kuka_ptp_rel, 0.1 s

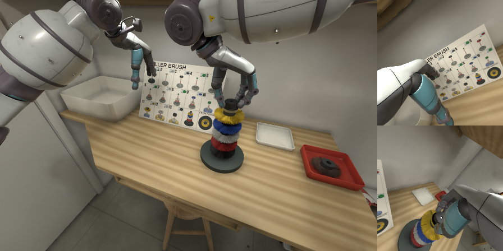R joints 156 14 -109 99 -84 112 -33, 702 1 1029, 3 -7 -100, 31 -95 8, 32, tips 19 30 153, 34 81 154, 8 84 155. L joints 105 55 -41 105 61 -94 35, 791 340 1039, 0 0 -100, -100 0 0, 119, tips 22 14 152, 30 -130 154, 6 -130 154. Torso joints 293. Camera 259 22 1256, 77 20 -60, 25 -97 0

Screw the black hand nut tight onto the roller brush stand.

R: GRIP(32.0)
R: SET_thumb({thumb_x 0.0, thumb_y -1.0, thumb_z 0.3})
R: SET_middle({middle_x -0.1, middle_y 1.1, middle_z 0.5})
